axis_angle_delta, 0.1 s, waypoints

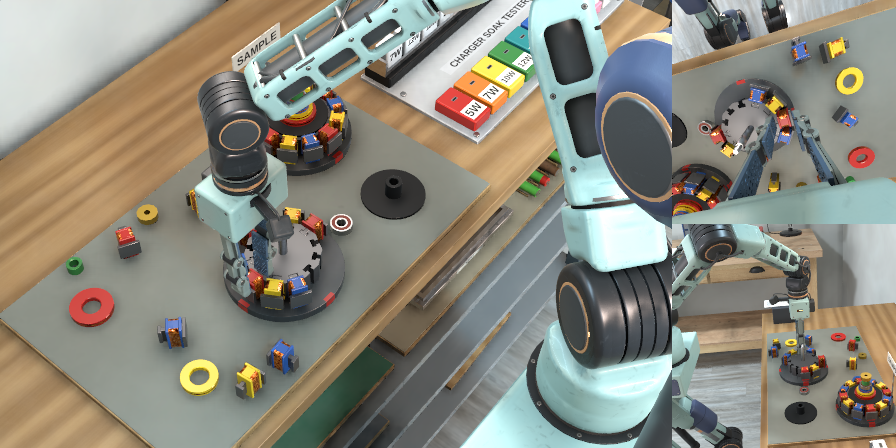R 458 102 79, 0 -1 -100, -1 100 -1, 30. Base. Camera -117 623 1106, 41 -49 -77, -77 -64 0

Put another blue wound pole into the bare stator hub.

position: -0.3 0.4 1.5; rotation: -0.02 -0.15 -0.99 0.7
base: 0.0 0.1 0.0
